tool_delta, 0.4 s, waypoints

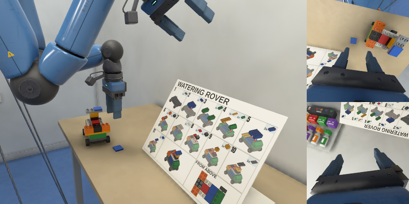R 95 -7 566, 79 58 18, -49 44 75, 94. L -137 304 769, 0 100 1, -53 -1 85, 52. Base. Camera 449, 1 32 95, 100 -3 0

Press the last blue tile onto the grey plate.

R500501499 L496478562501500497500 B500500500
